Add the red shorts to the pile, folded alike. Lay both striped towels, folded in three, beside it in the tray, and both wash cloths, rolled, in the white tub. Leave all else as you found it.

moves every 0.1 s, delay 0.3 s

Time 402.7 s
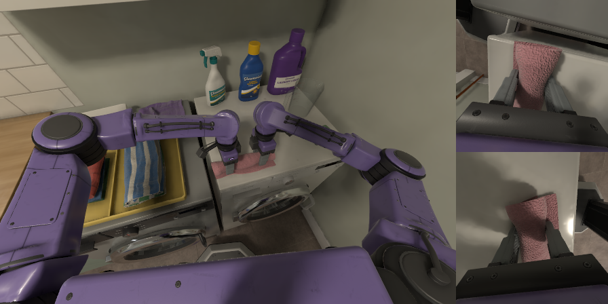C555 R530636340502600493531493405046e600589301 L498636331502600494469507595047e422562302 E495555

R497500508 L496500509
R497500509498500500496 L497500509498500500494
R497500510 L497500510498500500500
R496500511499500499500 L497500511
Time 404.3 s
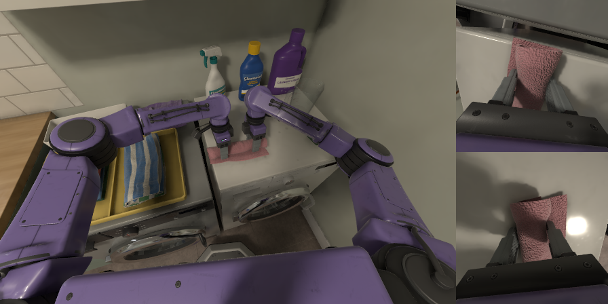C555 R525636356503599489531489405053e587588308 L493636347504599489469511595054e425566303 E495555

R501500497
hold
hold
hold
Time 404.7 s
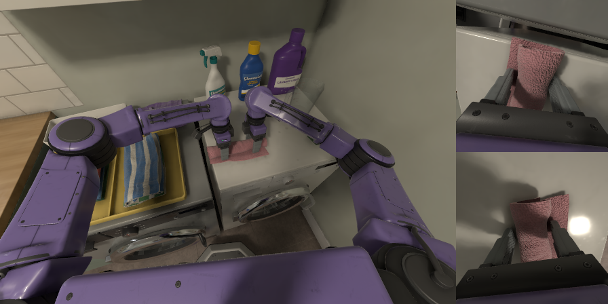C555 R525636356502600493531492405063e589588307 L493636347502600493469508595063e424565303 E495555

R504499500500500500506 L503500501500500500506
R508498501501501500514 L507499502501501500514
R515497502502502500500e511501494 L512499503
R519496503502502501500e514502492 L515499504501502500500
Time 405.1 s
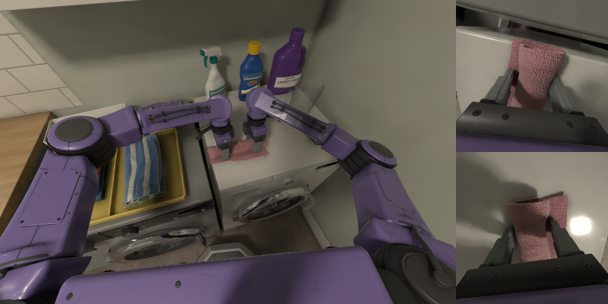C555 R525636356502600493531493405063e589588307 L493636347502600493469507595067e425565303 E495555

R522495504502502501500e515500492 L518499504
R523495504502501501500e515499492 L518500505
R522495505e515500491 L519500505
R522495506502500500503 L518500505
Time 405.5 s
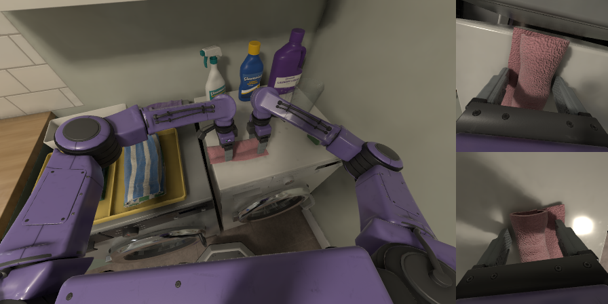C555 R530635357501600495529495404077e593589305 L497636348502600494471506595077e429565304 E495555

R522495506502500500500 L518500505
R522494506503500500500 L517500504
R519494506 L515501504
R515495505 L512501503501501500500
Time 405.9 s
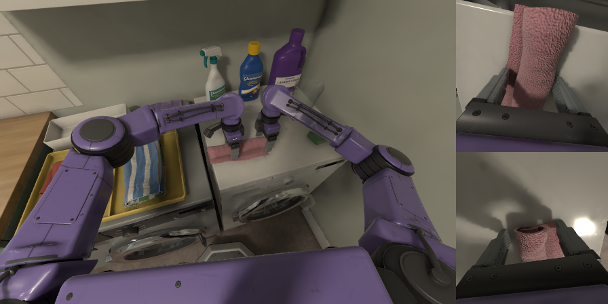C555 R538633359501600497529497404080e598588302 L504636350502600494471506596077e436566304 E495555

hold
R504499502 L503500501
hold
hold
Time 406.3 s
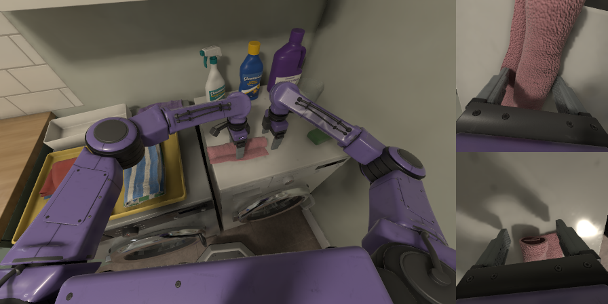C555 R543632360500600499529499404080e601587301 L508636351502600494472506596077e441567304 E495555

hold
R498501499 L497497499
R496502499 L494494498
R493503498499500500500 L489488497e485496500
R491503497 L486484496e483493500
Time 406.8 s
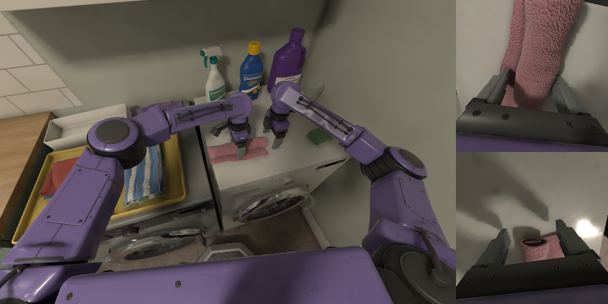C555 R544632360501600499529499404080e601587301 L508636351502600495472506596077e441567304 E495555

R488504496498500500500 L483481495
R487504496 L482479494
R484504495498500500500 L481476493
R482504495499500500497e489504506 L479474492500500501497
